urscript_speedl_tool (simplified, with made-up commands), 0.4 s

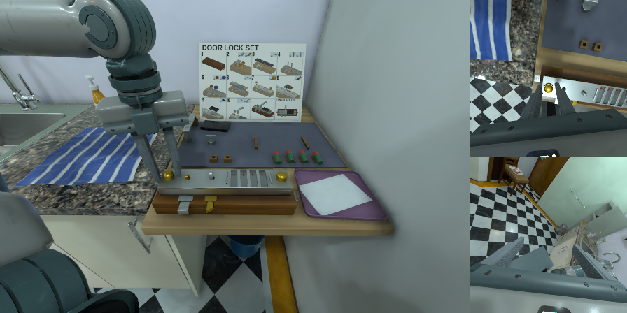R -72 -93 -269, -86 51 -4, -34 -52 78, 128. L -149 271 281, 0 100 0, 95 0 30, 33. Base. Head 22 39. Camera 350, 0 63 78, 100 0 0

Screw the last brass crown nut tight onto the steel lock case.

right: speedl(in_tool([0.000, 0.000, 0.000, 0.00, 0.00, 0.00]), a=5)
right: rq_move(0)
left: speedl(in_tool([0.000, 0.000, 0.002, 0.01, 0.00, -0.62]), a=5)
left: rq_move(233)
set_base([0.000, 0.000, 0.000])
set_head([0.00, 0.00])
